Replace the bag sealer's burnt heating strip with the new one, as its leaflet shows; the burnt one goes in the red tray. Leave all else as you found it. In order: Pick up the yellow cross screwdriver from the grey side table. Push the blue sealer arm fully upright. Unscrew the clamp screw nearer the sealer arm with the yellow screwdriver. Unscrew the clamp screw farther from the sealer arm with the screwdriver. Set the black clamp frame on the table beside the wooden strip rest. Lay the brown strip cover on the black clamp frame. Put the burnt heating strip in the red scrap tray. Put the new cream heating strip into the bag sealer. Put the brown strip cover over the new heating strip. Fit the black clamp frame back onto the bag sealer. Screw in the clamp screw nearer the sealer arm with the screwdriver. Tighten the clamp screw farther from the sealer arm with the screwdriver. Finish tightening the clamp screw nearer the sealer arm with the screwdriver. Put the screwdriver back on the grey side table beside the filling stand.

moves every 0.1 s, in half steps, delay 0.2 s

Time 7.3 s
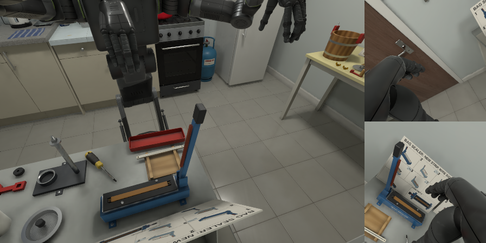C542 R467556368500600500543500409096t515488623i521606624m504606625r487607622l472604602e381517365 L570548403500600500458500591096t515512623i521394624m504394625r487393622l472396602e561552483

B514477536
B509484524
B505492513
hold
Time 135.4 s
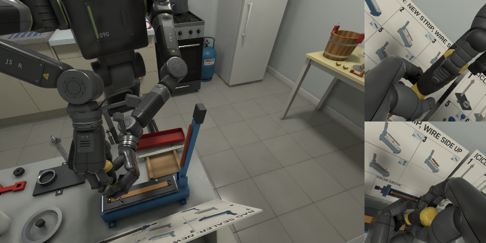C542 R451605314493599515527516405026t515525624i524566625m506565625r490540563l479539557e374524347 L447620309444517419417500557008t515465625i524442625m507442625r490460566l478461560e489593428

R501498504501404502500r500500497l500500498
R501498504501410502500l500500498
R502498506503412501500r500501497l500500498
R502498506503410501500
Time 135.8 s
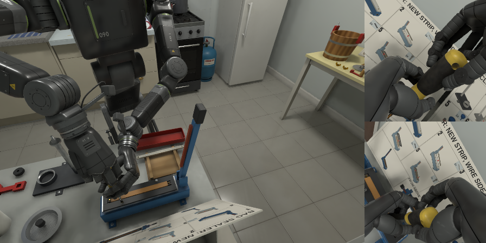C542 R451605314483598506585518450026t515524624i524566625m506565625r490540559l479540554e368529347 L447620309444517419418500557008t515465625i524442625m507442625r490460566l478461560e489593428

R499498504503408501500l500501498
R499498504503402501500r499501498
R500498506503396501500
R500500506501386504500
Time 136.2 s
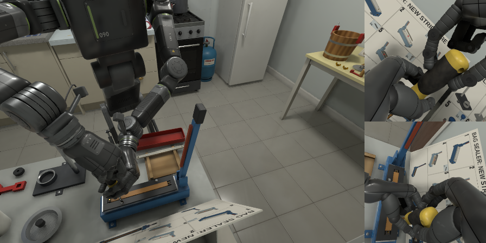C542 R451605314481598498598519502026t515524624i524565625m506565625r490541557l479540552e370537346 L447620309444517419417500556008t515465625i524442625m507442625r490460566l478461560e489593428

R500498506501378504500r500502499l500501499e590520501
R500498506501374504500
R499498504501374504500
R497500503501374504500
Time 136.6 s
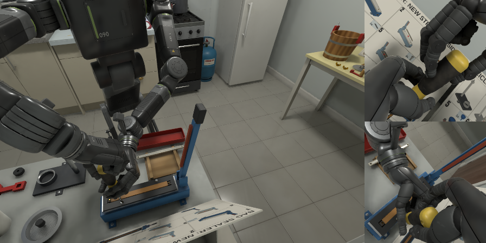C542 R451605314488598484559519578026t515524624i524565625m506565625r490543556l478542551e385542346 L447620309444517419417500556008t515465625i524442625m507442625r490460566l478461560e489594428

R497498503501376504500e598498526
R497498503501408504500
R498498501499454503500
hold
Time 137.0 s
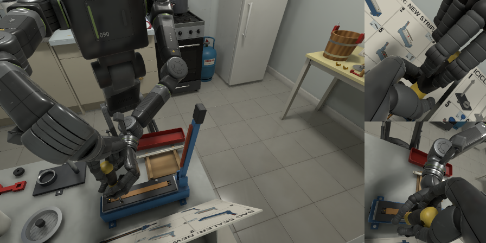C542 R451605315502598482485518597026t515524624i524565625m506565625r490543556l478542550e402543350 L447620309444517419418500557008t515465625i524442625m507442625r490460566l478461560e489593428

hold
R499498503
hold
hold
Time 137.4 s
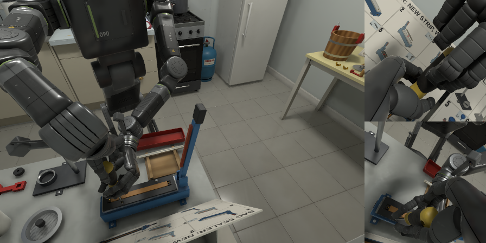C542 R451605314502598482480518596026t515524624i524565625m506565625r490543556l478542550e403543351 L447620309444517419418500557008t515465625i524442625m507442625r490460566l478461560e489593428

R501498504498502501500t500509498i499495499m500496499
R501498504498506501500t500502500i500499500m500499500
R499496503500514500500t500499500i500501500m500501500
R501496502500530500500t500499500i500501500m500502500
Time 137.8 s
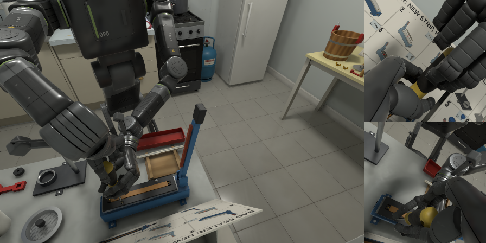C542 R451605314502598481481519596027t515524624i524566625m506565625r490543556l478542550e403543350 L447620309444517419418500557008t515465625i524442625m507442625r490460566l478461560e489593428

R503494503497564499500t500499500i500502500m500502500
R506490506496596499500t500498500i500503500m500503500e431496482
R504484507496616499500t500494500i500508500m500509500r500499502l500499501e412488480
R506480506493622498500t500489500i500513500m500514500r500496504l501498505e403480485
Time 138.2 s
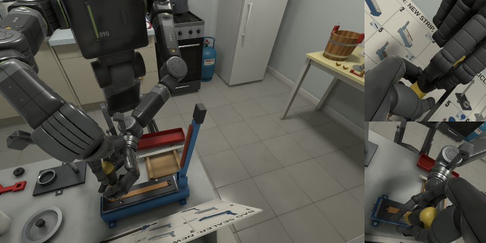C542 R451605314494598481520520596031t515522624i524568625m506567625r490543556l478542550e395543348 L447620309444517419418500557008t515465625i524442625m507442625r490460566l478461560e489593428

R506478506492622496500t500489500i500513500m500513500r500499505l500499504e404472488
R509480508492620496500t500493500m500508500r500499503l501498504e413466498
R508482506494614495500r500501505l500499504e429468501
R506486506494606494500l501499504e447456504
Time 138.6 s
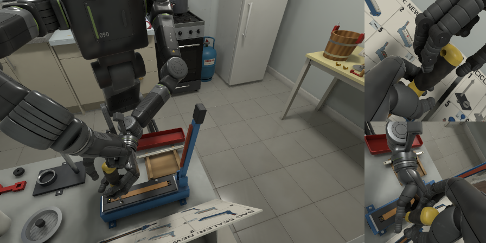C542 R452602315482597486579523557055t515511624i524581625m506581625r490541560l478540555e377537346 L447620309444517419418500557008t515465625i524442625m507442625r490460566l478461560e489594428

R503490503494600494500l500501503e462454506
R501494502494596495500r500500502l500500502e479454507
R500496500496596495500l500500501
R501496502494594495500r500499501
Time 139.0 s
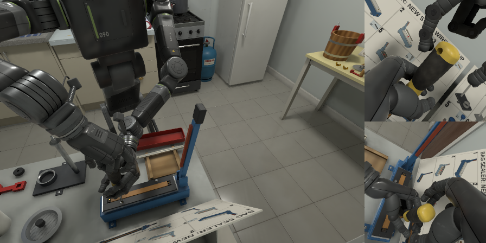C542 R452600316478598498596521481058t515510624i524583625m506583625r490541565l478539559e369529347 L447620309444517419418500557008t515465625i524442625m507442625r490460566l478461560e489594428

R501498502494594495500r500499501e504494501
R501498502494598494500e507522496
R498498501494610494500
R498496501494616494500
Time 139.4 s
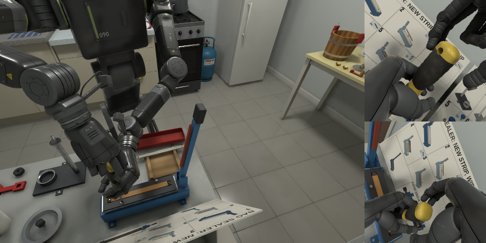C542 R452600316484598508565517426058t515510624i524583625m506583625r490540566l478539560e370527347 L447620309444517419418500557008t515465625i524442625m507442625r490460566l478461560e489593428

R499496503494622494500
R499496503494622494500e571502501
R499498504494622495500
R499498504495602497500e567504506
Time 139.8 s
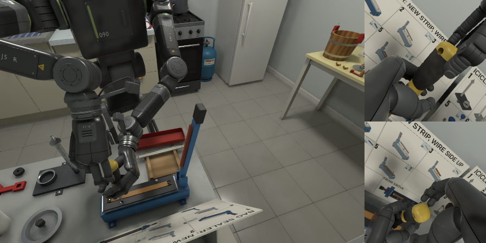C542 R452600316498599512491512401058t515510624i524583625m506583625r490540566l478539560e380528347 L447620309444517419418500557008t515465625i524442625m507442625r490460566l478461560e489593428

R499498504497558499500
hold
hold
R499498504
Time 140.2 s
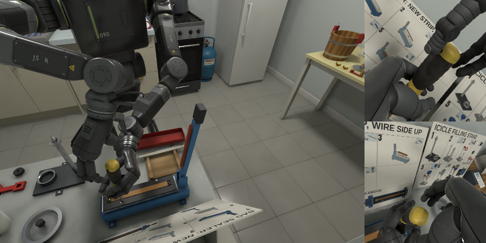C542 R453600316505600509448510415058t515510624i524583625m506583625r490540566l478539560e388528348 L447621309444517419417500557008t515465625i524442625m507442625r490460566l478461560e489594428

hold
hold
R506504500501504504500t500505500i500495500m500495500
R510510499502506506500
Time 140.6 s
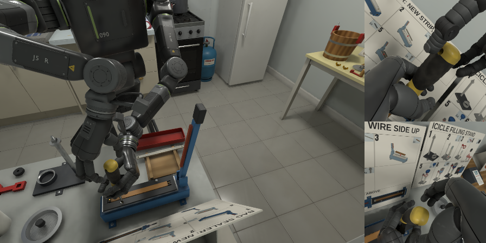C542 R452600316505599509448510415058t515510624i524583625m506583625r490540566l478539560e388528348 L447620309444517419418500557008t515465625i524442625m507442625r490460566l478461560e489594428

R510516499502504506500t500505500i500495500m500495500
R504516501t500504500i500495500m500495500
R499514503t500504500i500495500m500495500
R499510503500498500500t500504500i500495500m500495500
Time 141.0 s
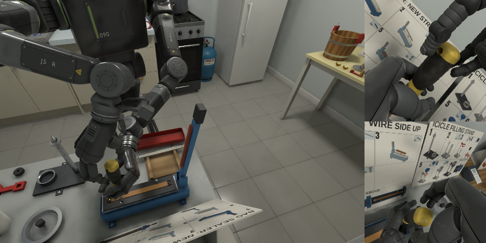C542 R454602315502599510446509417048t515515624i524578625m506578625r490540566l478539560e392530348 L447620309444517419417500557008t515465625i524442625m507442625r490460566l478461560e489594428

Rt500504500i500495500m500495500
R501502502500498500500t500504500i500495500m500495500
Rt500504500i500495500m500495500
R499500504500490500500t500505500i500495500m500495500
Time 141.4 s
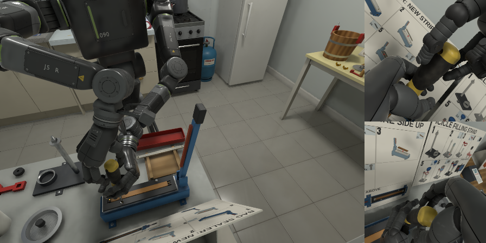C542 R453604315501599510446510416037t515519624i524571625m506571625r490540566l478539560e392531348 L447620309444517419418500557008t515465625i524442625m507442625r490460566l478461560e489594428

R496498501503450497500t500505500i500495500m500495500
R491498499507406496500t500505500i500495500m500495500e420488492
R486498496509380495500t500501500i499500500m500497500e400488494
R487498500507376496500t500506499i499498499m500498499r500500499e407500498
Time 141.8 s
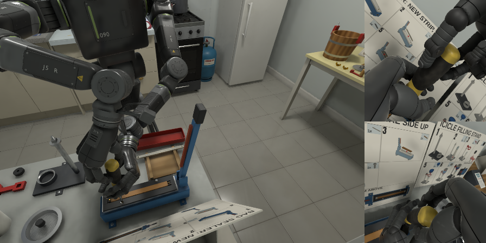C542 R453605315500599512466511407027t515524625i524566626m506565626r490540566l478539560e384530347 L447620309444517419418500557008t515465625i524442625m507442625r490460566l478461560e489594428

R494500500506380498500t501512497i499496498m500496498r500500497l501500498e423508501
R501500504504386499500t501516496i499493498m500495497
R504498505503394501500r500500497l501501497
R504498505501402502500i499492499m500494498r500500497
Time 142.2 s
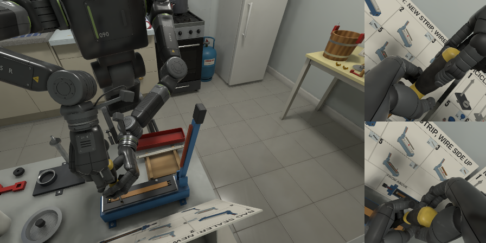C542 R451605314489599513554517417024t516525624i524565625m506564625r490540564l479539558e369531347 L447621309444517419418500557008t515465625i524442625m507442625r490460566l478461560e489594428

R501498504501406502500i499492498r500500497l501500497
R501498504502408499500r500500497l500500498e499526498
R499498504503408501500
R501498504503404501500t500515496m499494498r500501497l500500498
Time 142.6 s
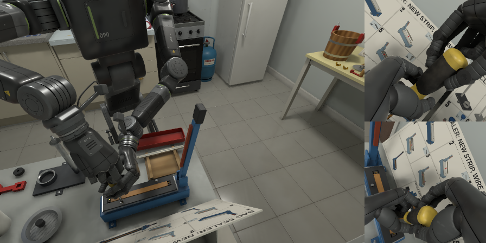C542 R451605314482598503593518468024t516525624i523565625m507564625r490540560l479539555e366536346 L447620309444517419417500556008t515465625i524442625m507442625r490460566l478461560e489594428

R500498506503398501500
R500498506501392502500l500501498
R500498506501386502500
R499498504501378504500r499501499l500501499
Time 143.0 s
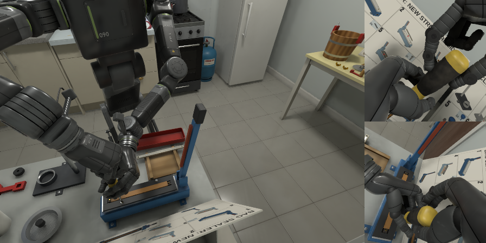C542 R451605314483598492592519535024t515526624i523565625m506564625r490541558l479540553e373542346 L447620309444517419418500557009t515465625i524442625m507442625r490460566l478461560e489594428

R497498505501374504500e607506506
R497498505501374504500
R497498503501376504500t500514497r500501499l500501499
R497498503501382504500
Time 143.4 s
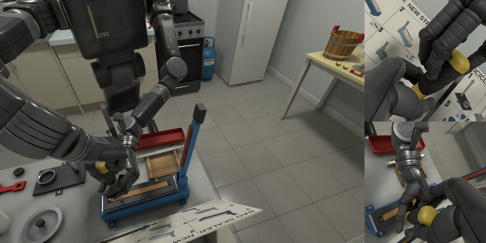C542 R451605315491598483544519588024t515526624i523565625m506564625r490542557l478541552e391544347 L447621309444517419417500557009t515465625i524442625m507442625r490460566l478461560e489594428

R497498503499422504500
R498498501499466503500
hold
hold
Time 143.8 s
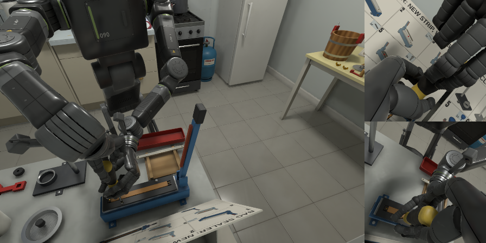C542 R451605315502598482481518596024t514526624i523565625m506564625r490542556l478542551e403545350 L447620309444517419417500556008t515465625i524442625m507442625r490460566l478461560e489594428

hold
R501496504498496501500 Lt500506500i500495500m500495500
R501492504498490501500 Lt500511500i500490500m500490500
R499490503498486501500 L504494505
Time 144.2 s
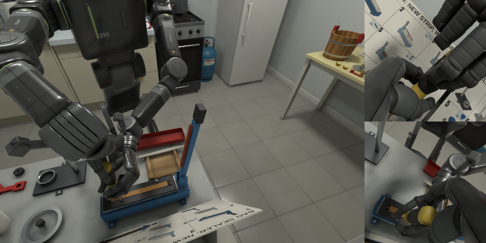C542 R451605314502598482479518596024t514526624i523565625m506564625r490542556l478542551e403545351 L447620309444517419418500557010t515465625i524441625m507441625r490460566l478461560e489594428

R499488503500484500500 L505492509i500494500m500494500
R499490503502486499500e516492503 L511488513501500497500
R498492501502490499500e516494503 L512486517
R497494499e508496506 L516482518503500497500
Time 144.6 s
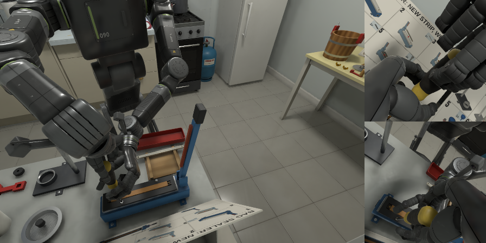C542 R451604314504598482470518594024t514526624i523565625m506564625r490542556l478542551e404544351 L448620310444517419418500557029t515475625i524432625m507432625r490460566l478461560e491594429

R496496501502498499500 L512484517
L511484513502500499500
R499498503 L506494513502500499500
hold
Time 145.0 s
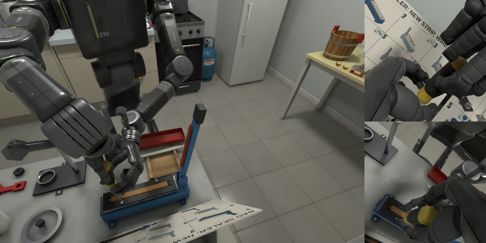C542 R450603314505599484467517593024t514526624i523565625m506564625r490542556l478542551e405543351 L450617313445520419418500557030t515475625i524431625m507431625r490460566l478461560e496593431

hold
L501496502
hold
hold
Lt500494500i500505500m500505500
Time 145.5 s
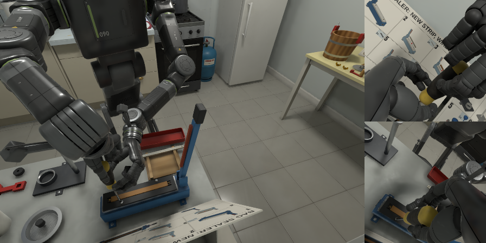C542 R450603313505599484467517593024t514526624i523565625m506564625r490542556l478542551e405543351 L451617314445520419417500556030t515475625i524431625m507431625r490460566l478461560e497593431

L501496504
Lt500494500i500505500
Lt500500499i500505500m500499500
Lt500492498i499502499m499503499r500500499l501500499
Lt501486496i499505498m499507497r500500497l501500497
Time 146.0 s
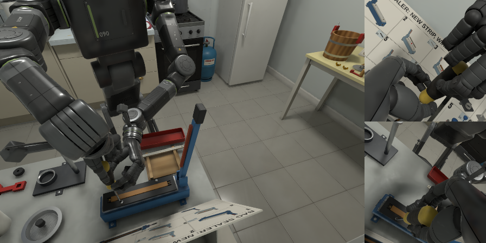C542 R450603313505599484467517593024t514526624i523565625m506564625r490542556l478542551e405543351 L451617314445520419417500556024t515473625i524436626m507433626r490460566l478461560e497593431

Rt502514496r500501500 Lt502480494i499507497m499509496
Lm500509497r500500497l501500497
Lt502483495i499507498r500500497l501500497
Lr500500497
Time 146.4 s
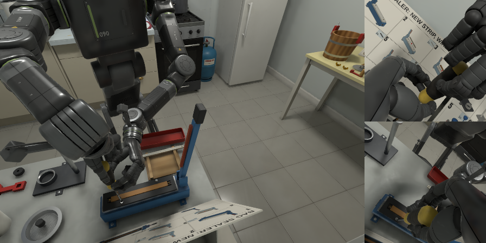C542 R450603313505599484467517593024t514526624i523565625m506564625r490543556l478542551e405543351 L451617314445520419417500557021t515471624i524436625m506434625r490460563l479461557e497593431

Lr500500497l500500498
Lr500500497l500500498
hold
Rt501507499i500496499m500496499 Lr500499498l500499498
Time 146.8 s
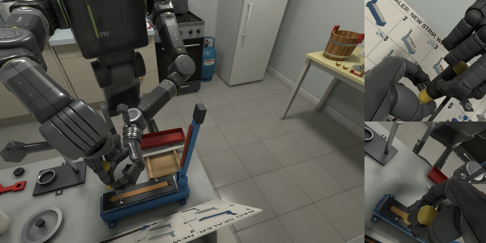C542 R450603313505599484467517593024t514526624i523565625m506564625r490543556l478542551e405543351 L451617314445520419418500557021t515471624i524436625m506434625r490461559l479461554e497593431

Rt500500501i500499500m500499500
Rt500499500i500501500m500501500
Rt500499500i500502500m500502500 Lt501483495r499499499l500499499
R499490503500506500500t500499499i500503500m500503500
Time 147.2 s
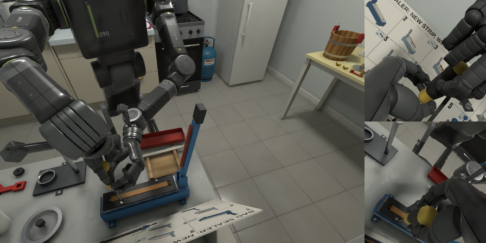C542 R450603313505599484467517593027t514524625i524566625m506565626r490543556l478542551e405543351 L451617314445520419418500557021t515471624i524436625m506434625r491460558l479460552e497593431

R499476504502518499500t500498500i500503500m500503500
R501452504502546499500t501492500i500509500m500510500r500498503l501498502 Lr500498499l500499499
R503430503504580499500t501487500i500514500m500514500r500497504l501498503 L499494503
R503418503504604499500t501484500i500517500m500518500r500498507l501498506e435468481 L499488503e501498497
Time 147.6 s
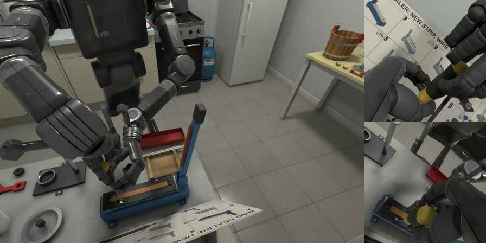C542 R450600314504599484475516595031t514522624i524569625m506568626r490543556l478542551e404542351 L451617314445520419417500556021t515471624i524436625m506434625r490459557l478459551e497593431

R504416505506614498500t500486500i500515500m500515500e416466480 L499482503e509496495
R509434508506616498500r500500504l500499503e405474484 L501474504
R514462512507614496500t500496500r500500502l500500502e400488490 L503462503
R522498516505614494500r500500502l500500502e400502494 L510456524500496500500
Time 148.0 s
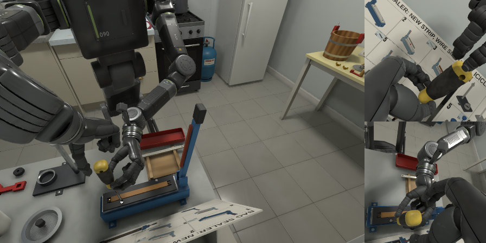C542 R451584314493599489552513584071t515504625i524589626m506589626r490540564l479539557e388535347 L451614314445521419417500556021t515471624i524436625m506434625r490457556l478458551e499592430

R525534519502616493500r500500502e401510500 L522462562500490500500
R525560519501608491500 L528476594500486500500
R523580520499596492500e445506505 L531490606498484501500
R521592519500588494500e471500503 L532498607498484501500
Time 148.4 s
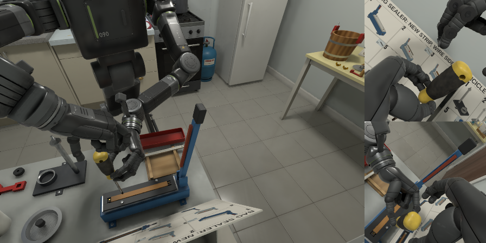C542 R455588317491600498597509524073t515502624i524590625m506590626r490540566l479539559e369536346 L454607324449521416414500552021t515471624i524436625m506434625r490457556l478458551e507593436

R517588515498578494500e490494501 L531502597498484501500
R515584514498570494500 L530502589498486501500
R516580516497566497500e514520498 L528504583500486500500e526522555
R516580516497566497500e518554498 L533504584500486500500e528522554
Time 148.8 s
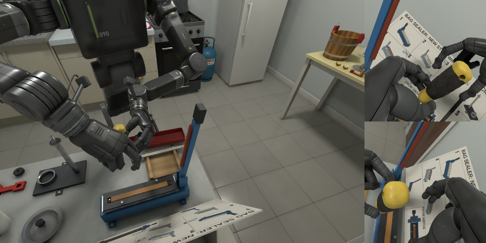C542 R459606319495600502595506468073t515502625i524590625m506590626r490540566l479539559e366535346 L460607343459520411409500542021t515471624i524436625m506434625r490457556l478458551e513597449

R516582518497574497500e521590502 L543502589498484501500e532516561
R517580514494580495500e528614508 L556498591498484501500
R514578510494584495500e540614515 L573500592498482501500t503483495m499509496
R509572508493584498500e553588517 L595502594500482500500
